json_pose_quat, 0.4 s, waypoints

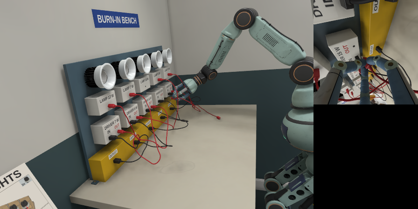R 628 -2 958, 78 41 -47, -63 46 -63, 5, tips 0 -7 143, 11 4 145, -12 4 145. Base. Camera 174 1262 1298, 40 -88 -27, -92 -38 -13
{"arm": {"position": [0.628, -0.002, 0.958], "rotation": [0.507, -0.512, 0.689, -0.077], "gripper": 0.005, "thumb": [0.000, -0.007, 0.143], "index": [0.011, 0.004, 0.145], "middle": [-0.012, 0.004, 0.145]}, "base": [0.000, 0.000, 0.000]}

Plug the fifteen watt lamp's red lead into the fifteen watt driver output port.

{"arm": {"position": [0.654, 0.003, 0.956], "rotation": [0.515, -0.489, 0.700, -0.079], "gripper": 0.013, "thumb": [0.000, 0.003, 0.137], "index": [-0.020, -0.005, 0.122], "middle": [0.019, -0.006, 0.122]}}
